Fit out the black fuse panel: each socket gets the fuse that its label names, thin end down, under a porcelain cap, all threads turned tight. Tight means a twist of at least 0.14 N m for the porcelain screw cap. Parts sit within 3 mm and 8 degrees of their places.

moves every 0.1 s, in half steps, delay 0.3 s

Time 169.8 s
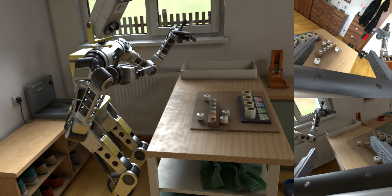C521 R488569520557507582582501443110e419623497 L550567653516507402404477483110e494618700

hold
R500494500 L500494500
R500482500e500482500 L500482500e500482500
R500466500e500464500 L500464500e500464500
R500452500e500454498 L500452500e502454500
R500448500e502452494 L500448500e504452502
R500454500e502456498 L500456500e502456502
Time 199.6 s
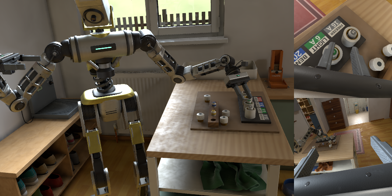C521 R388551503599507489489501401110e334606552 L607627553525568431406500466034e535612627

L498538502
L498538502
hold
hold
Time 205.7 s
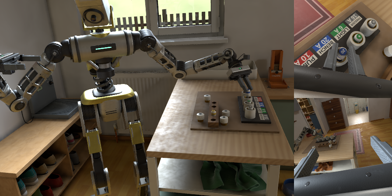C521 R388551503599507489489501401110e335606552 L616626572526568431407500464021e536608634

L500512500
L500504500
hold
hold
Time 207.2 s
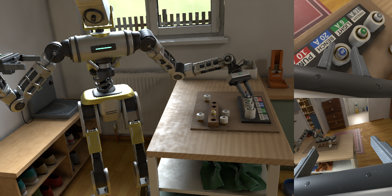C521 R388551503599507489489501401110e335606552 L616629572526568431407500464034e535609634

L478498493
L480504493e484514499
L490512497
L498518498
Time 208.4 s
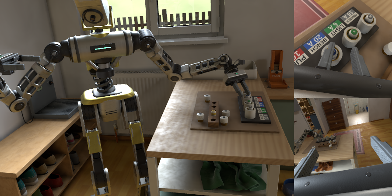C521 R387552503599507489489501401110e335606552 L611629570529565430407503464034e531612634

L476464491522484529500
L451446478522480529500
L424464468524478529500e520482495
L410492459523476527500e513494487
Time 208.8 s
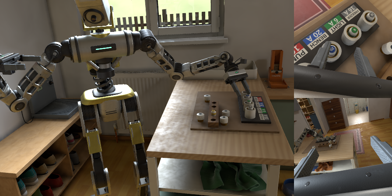C521 R389551503599507489489501401110e334606552 L609625570524575438410495458050e535608636

L403504453523476525500e515496485
L399506453525476525500e523492479
L399504453525474523500e539476476
L401502453525474521500e557448483
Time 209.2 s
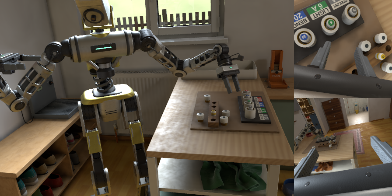C521 R388551503599507489489501401110e334606552 L590621561518588456420487441050e539605634

L402502455525474521500e573420478
L402506457525472521500e574414460
L414512462523474517500e561426447
L428516468521478513500e547440442
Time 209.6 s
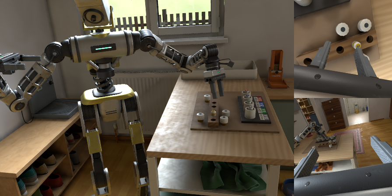C521 R388551503599507489489501401110e334605552 L569622551510597477435488425050e550595629

L443524473519482511500e533460442
L463538484514484509500e514490457
L484546493510488507500e499514476
L494530498506494504500
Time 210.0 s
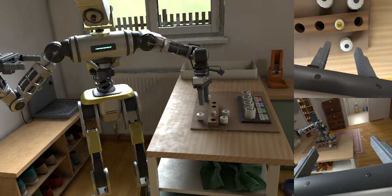C521 R388551503599507489489501401110e335605552 L553626544503600495450497413050e561582617

L498510498
hold
hold
L502516500
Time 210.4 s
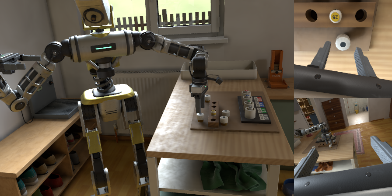C521 R388551503599507489489501401110e335605552 L551632543500600500455501411050e561584614

L502534500
L500542500
L498538500
L500522500
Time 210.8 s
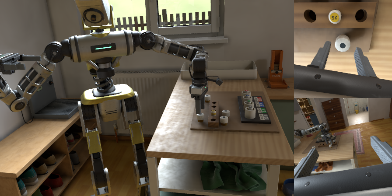C521 R388551503599507489489501401110e335605552 L551635543500600500455500411050e561585614

hold
hold
L500500500
L500500500500498500475
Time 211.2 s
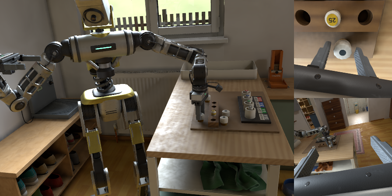C521 R388551503599507489489501401110e335605552 L551641543500600500455500411050e560587614

hold
hold
hold
hold
hold
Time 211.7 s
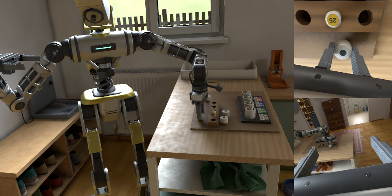C521 R388551503599507489489501401110e335605552 L551641543500600500456500410034e560587614

L500476500500492500500
L500450500500480500500
L502424500500456500500e514474495
L508410500500436500500e524442495
L534420498500426500500e524430497
L562444495500424500500e514452499
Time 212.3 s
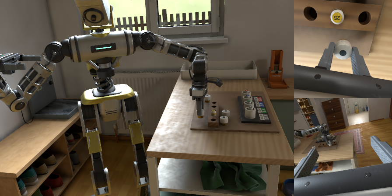C521 R388551503599507489489501401110e335605552 L551633543500600500466500406034e560586614

L584472492500424502500e506482498
L598492491500426500500e502500492
L602502491500426500500e499512484
L602504491500424498500e499516474
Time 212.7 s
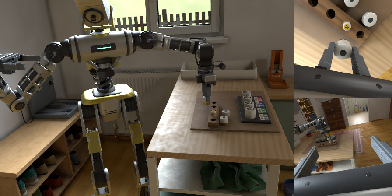C521 R388551503599507489489501401110e335606552 L563618542500600500528500404034e565574613

L604504491500424498500e498518466
L602506491500426498500e498518458
L602508491500426498500e495520448
L596510493502430498500
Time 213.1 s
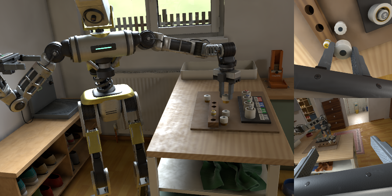C521 R388551503599507489489501401110e335605552 L585618540499600500575500434034e565577608

L570520494502444498500
L542528496500462498500
L520522497500482498500
hold
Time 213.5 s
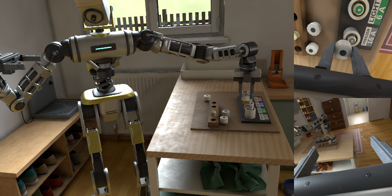C521 R388551503599507489489501401110e335605552 L604621539499600500598501479034e564580597

hold
hold
L500510500500500500500
L500520500
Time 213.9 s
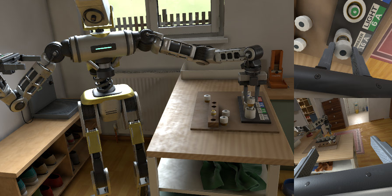C521 R388551503599507489489501401110e335606552 L607624539500600500599500487034e563580595

L500526500
L500522500500508500500
L500514500500546500500
L500504500500588500500
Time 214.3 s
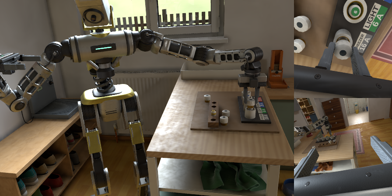C521 R388551503599507489489501401110e335606552 L607626539500600500599500487034e563581595

L500504500500608500500
L500504500500612500500
L500504500500614500500
L500504500500614500500
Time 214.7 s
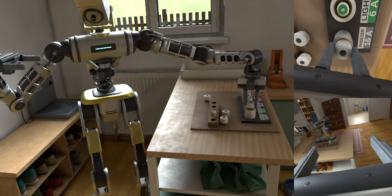C521 R388551503599507489489501401110e335605552 L607628539500600500579500438034e564580596

L500504500500614500500
L500504500500612500500
L500504500500612500500
L500504500500614500500
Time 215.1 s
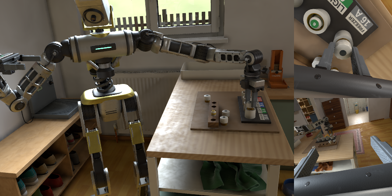C521 R388551503599507489489501401110e335606552 L607628539500600500507500400034e564578597

L500504500500614500500e500500502
L500502500500614500500
L500502500500614500500
L500502500500612500500
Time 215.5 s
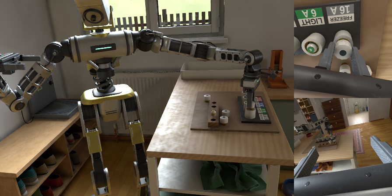C521 R388551503599507489489501401110e335606552 L607629539500600500438500421034e565576598

L500502500500612500500
L500502500500612500500
L500502500500612500500
L500502500500612500500
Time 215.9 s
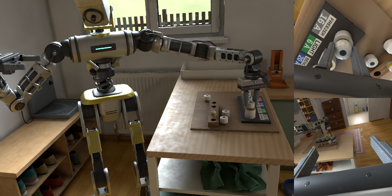C521 R388551503599507489489501401110e335606552 L607629539500600500400500504034e565575598

L500502500500612500500
L500502500500612500500
L500502500500612500500
L500502500500612500500
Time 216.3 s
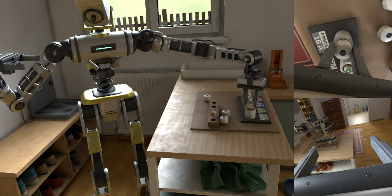C521 R388551503599507489489501401110e335606552 L607629539500600500428500570034e565574598

L500502500500612500500
L500502500500604500500
L500502500500566500500
hold
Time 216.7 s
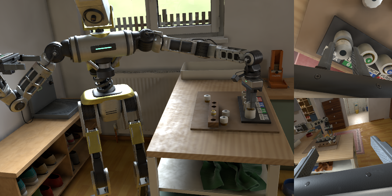C521 R388551503599507489489501401110e334606552 L607629539500600500514500599034e566573598

hold
hold
L500500500500500500513
hold
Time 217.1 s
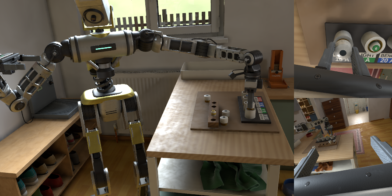C521 R388551503599507489489501401110e335606552 L607629539500600500542500591034e566573599

hold
hold
L500500500500474500500
L500500500500426500500
L500500500500392500500
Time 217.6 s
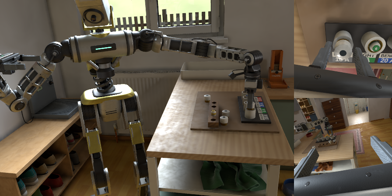C521 R388551503599507489489501401110e335606552 L607629539500600500542500591047e566573599

L500500500500382500500e498512496
L500500500500380500500
L500500500500380500500
L500498500500380500500
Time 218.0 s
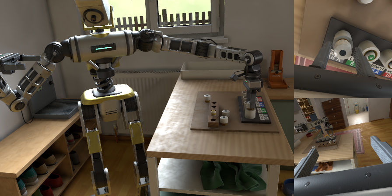C521 R388551503599507489489501401110e335605552 L607629539500600500485500599047e566574598

L500500500500380500500
L500500500500380500500
L500500500500380500500
L500500498500380500500
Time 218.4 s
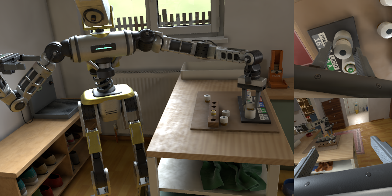C521 R388551503599507489489501401110e335605552 L607629539500600500413500550047e565575598

L500500498500380500500
L500500500500380500500
L500500502500380500500
L500500500500380500500e496512496
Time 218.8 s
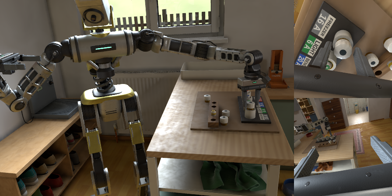C521 R388551503599507489489501401110e335606552 L607629539500600500407500464047e565576598

L500500500500380500500
L500500500500380500500
L500500500500380500500
L500500500500380500500
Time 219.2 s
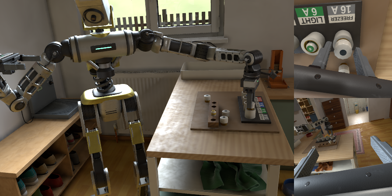C521 R388551503599507489489501401110e335605552 L607629539500600500471500404047e564578597

L500500500500380500500
L500500500500380500500
L500500500500380500500e494518492
L500500500500408500500
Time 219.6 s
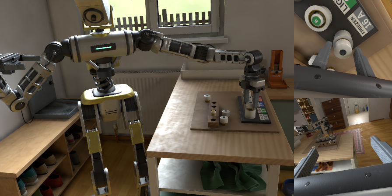C521 R388551503599507489489501401110e335605552 L607629539500600500556500417047e564579597

L500500500500454502500
L500500500
hold
hold
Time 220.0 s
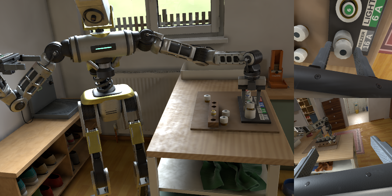C521 R388551503599507489489501401110e335605552 L607629539500600500597500477047e563582596

L500500500500502500478
hold
hold
hold
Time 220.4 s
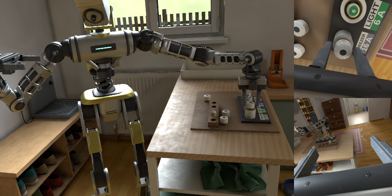C521 R388551503599507489489501401110e335605552 L607629539500600500598500479046e563582596

L500500500500526500500
L500500500500574500500
L500500500500608500500
L500500500500618498500
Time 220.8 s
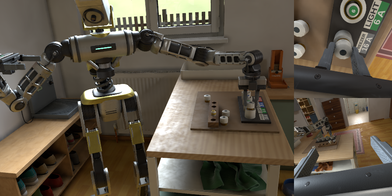C521 R388551503599507489489501401110e335605552 L607629539500600500596500472034e563582596

L500500500500620498500
L500500500500620500500
L500500500500620500500
L500500500500620500500
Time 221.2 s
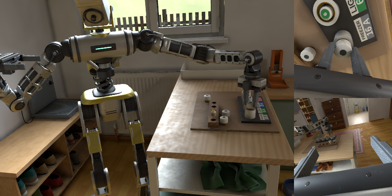C521 R388551503599507489489501401110e335606552 L607629539500600500543500410034e564579597

L500500500500620500500
L500500500500620500500
L500500500500620500500
L500500500500620500500
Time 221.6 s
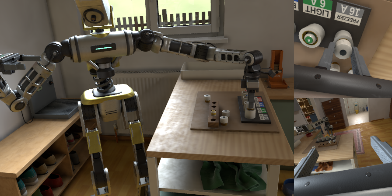C521 R388551503599507489489501401110e335606552 L607629539500600500456500410034e565577598

L500500500500620500500
L500500500500620500500e500502498
L500500500500620500500
L500500500500620500500
